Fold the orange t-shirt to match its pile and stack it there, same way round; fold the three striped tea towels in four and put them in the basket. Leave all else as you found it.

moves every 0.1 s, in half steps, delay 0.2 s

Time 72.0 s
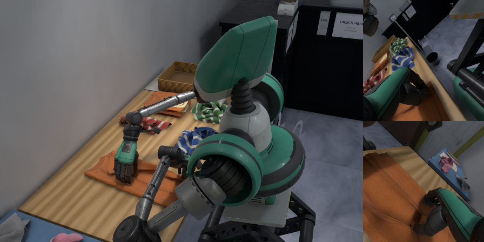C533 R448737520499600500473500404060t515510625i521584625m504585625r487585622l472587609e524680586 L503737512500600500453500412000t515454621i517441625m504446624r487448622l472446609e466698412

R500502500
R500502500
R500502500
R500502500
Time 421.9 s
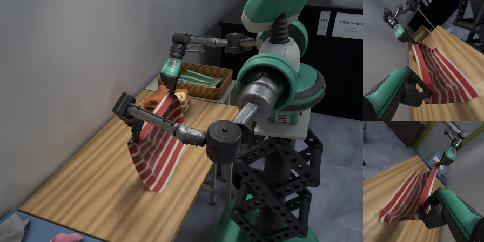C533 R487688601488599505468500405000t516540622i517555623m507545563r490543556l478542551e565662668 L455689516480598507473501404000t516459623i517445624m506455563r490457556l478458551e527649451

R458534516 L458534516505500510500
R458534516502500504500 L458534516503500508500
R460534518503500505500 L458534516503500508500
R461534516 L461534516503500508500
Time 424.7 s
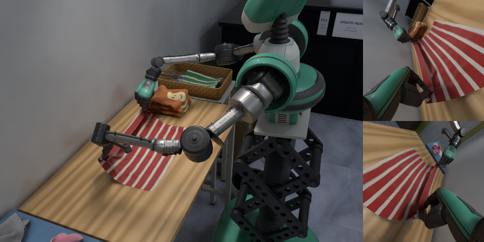C533 R457716612478597508467501406000t516540622i517555623m507545563r490543556l478542551e554668653 L426716527464592513472503404000t516459623i517445624m506455563r490457556l478458551e512668474

R532490488497500495500 L539490484497502492500
R532492488497500495500 L539492484497502492500e517484467
R530494487 L537492485497502492500
R533500487498500496500 L539500484497502492500
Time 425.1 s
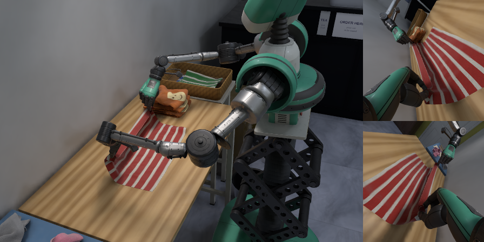C533 R463715610481598507467500405000t516540622i517555623m507545563r490543556l478542551e557669657 L433715524468594512471502404000t516459623i517445624m506455563r490457556l478458551e516666467

R535504485498498493500 L539504484497502489500
R536508487498500493500 L539506484497502489500
R536508487497500495500 L539506487497502489500
R536508487497500495500 L537510485494500489500
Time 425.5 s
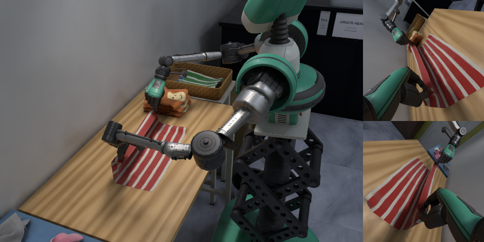C533 R471715607485599506468501405000t516540622i517555623m507545563r490543556l478542551e561671660 L442715521475596510470502405000t516459623i517445624m506455563r490457556l478458551e520664462

R536510487498500493500 L536510487494500489500
R533514487498500493500 L536514487497502489500
R532520488497500495500 L533520487497502489500
R529524488497500495500 L530524487495502488500
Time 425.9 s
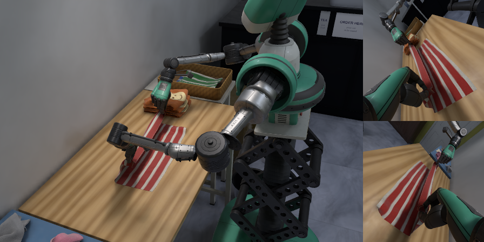C533 R480718604490599504467500405000t516540622i517555623m507545563r490543556l478542551e565673662 L451717518484598506469501405000t516459623i517445624m506455563r490457556l478458551e523662458

R528528490498500493500 L529526488495502488500
R529530488497500492500 L526528489497502489500
R526530489498500493500 L526530489495502490500
R525532490497498495500e511506502 L525532490495502490500
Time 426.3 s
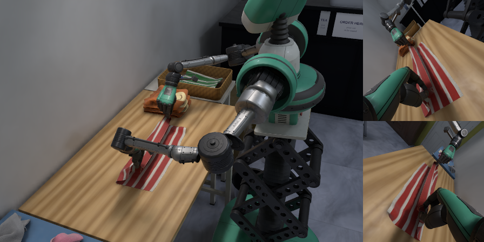C533 R485723602494600502467500405000t516540622i517555623m507545563r490543556l478542551e568676663 L457722515491600504468501405000t516459623i517445624m506455563r490457556l478458551e524663457

R521534492498498496500 L521534492497500492500
R517532493498500496500 L517532493497500495500
R517530493 L515530495498500496500
R511522497 L511522497498500496500
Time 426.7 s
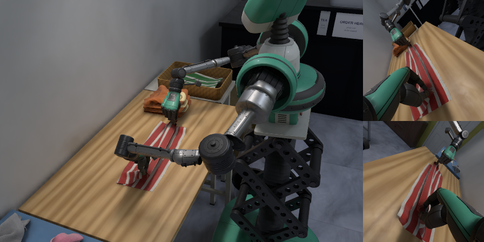C533 R491731600498600500468500405000t516540622i517555623m507545563r490543556l478542551e570677663 L462730513498600501467500405000t516459623i517445624m506455563r490457556l478458551e525664457

R508514497499500499500 L508514497
R504506498 L504506498
hold
hold
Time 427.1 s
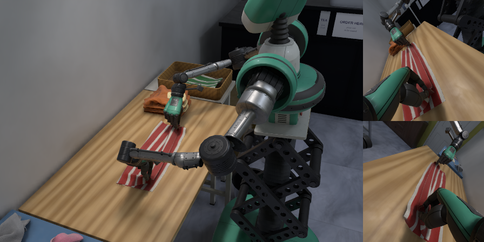C533 R493734599499600500468499405000t516540622i517555623m507545563r490543556l478542551e571679662 L464734512500600500467500405000t516459623i517445624m506455563r490457556l478458551e526665457

hold
hold
R507502498 L504502498
R512504495 L505504497
R517506493 L505506497
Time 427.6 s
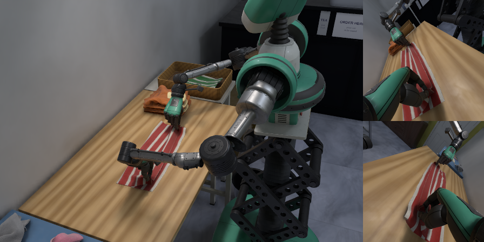C533 R493734599499600499468499405000t516540622i517555623m507545563r490543556l478542551e572679662 L465734512500600500467500405000t516459623i517445624m506455563r490457556l478458551e526665457

R517504493 L505506497
R517504493 L508506497
R515504495 L507504495
R510504498 L504502498
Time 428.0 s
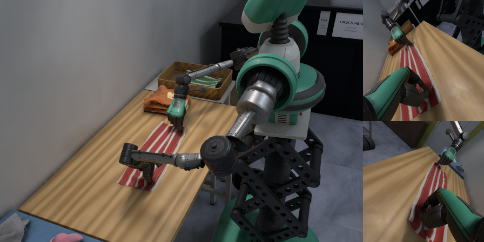C533 R497735598499600500468499405000t516540622i517555623m507545563r490543556l478542551e574680663 L466736512500600500467500405000t516459623i517445624m506455563r490457556l478458551e527665456

hold
L500500500
hold
hold
hold
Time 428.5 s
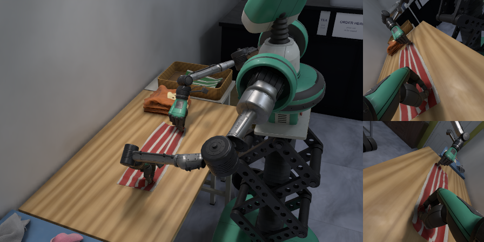C533 R498736597499600500468499405000t516540622i517555623m507545563r490543556l478542551e575680664 L466736511500600500467500405000t516459623i517445624m506455563r490457556l478458551e527665456

Rt503526487i505474486m500500501r500500501l500500501 Lt503472486i505527485m500500501r500500501
Rt501514495i502486495m500498503r500498503l501498502 Lt501485494i502515494m500502504r500501504l501502502
Rt500498501i500501501m500500506r500498506l501498505 Lt500502500i499500500m500501506r500502509l500501504
Rt499493502i499506502m500499506r500498509l501498507 Lt500508501i499494501m500501506r500501506l500502505
Rt500492502i499507502m500500505 Lt500508501i499493501m500500504l500501504
Ri499507501m500500502 Lt500507501i499493501r500500502l500500502
Rt500497500i499502500m500500502r500500502l500500502 Lt500503501i500497501m500500502l501500502
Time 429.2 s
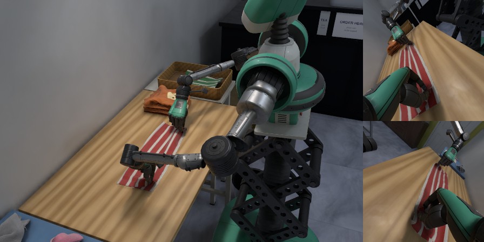C533 R498736597499600500468499405003t515534624i516560626m507543570r490540565l479539558e575680664 L466736511500600500467500405003t515466624i516440625m507456570r490459563l478461556e527665456

Rm500500502 Lm500500502r500500502
Rt500498500i500502500 Lt500502500i500498500m500500502r500500501
Rm500500502 Lm500500502r500501501l500500502
Rm499500502 Lm500500502
hold
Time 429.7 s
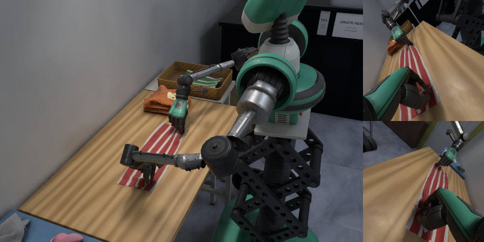C533 R498736597499600500468499405007t515531624i515562625m507544572r490540566l479539560e575680664 L466736511500600500467500405007t515469624i516437625m507456572r490459565l479461558e527665456

Rt500496500i499504500 Lt500504500i499496500m500500501
hold
Lt500503500
Rt500499500 Li500499500
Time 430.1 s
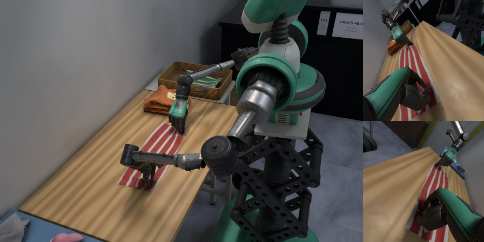C533 R498736597499600500468499405012t515528625i515565625m506544574r490540566l479539560e575680664 L466736511500600500467500405012t515472624i515434625m507456574r490460566l478461559e527665456

Rt500497500i500504500 Lt500503500i500497500
R500498500
L500498500
hold
